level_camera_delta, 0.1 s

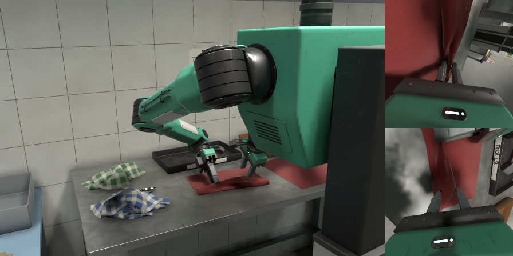R 197 501 1167, -17 89 41, -35 -45 82, 40. L 74 538 1145, 30 63 -72, 25 -78 -58, 14. Base. Camera 567, -1 27 96, 100 3 0

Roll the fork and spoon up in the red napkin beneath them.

R500500500 L494489513504500502500
